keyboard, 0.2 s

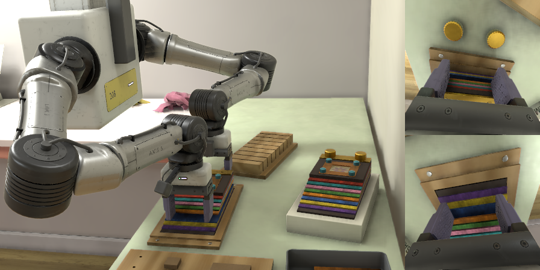R -58 478 970, -1 100 -2, -97 0 23, 70. L -6 478 1190, 0 100 -1, 97 0 -23, 70. Base. Camera 524, -2 30 95, 100 6 0

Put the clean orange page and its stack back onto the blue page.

R> f6 L> f6 x1
